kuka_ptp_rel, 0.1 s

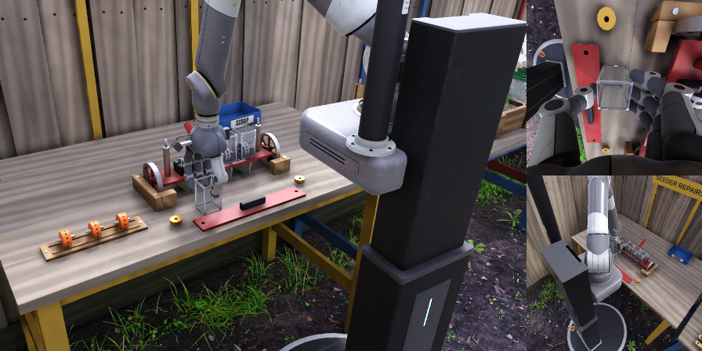R joints -55 44 -17 123 33 22 -5, 394 273 81, 0 0 -100, 100 8 0, 48, tips 0 -36 176, 30 33 178, 0 34 178, -30 34 178. Torso joints 899. Base. Camera -634 756 719, 74 -48 -47, -52 -85 4

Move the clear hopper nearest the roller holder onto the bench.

GRIP(51.3)
SET_thumb({thumb_x 0.0, thumb_y -1.2, thumb_z 0.1})
SET_index({index_x 0.0, index_y 1.3, index_z 0.0})
SET_middle({middle_x 0.0, middle_y 1.3, middle_z 0.1})
SET_ring({ring_x 0.0, ring_y 1.3, ring_z 0.0})
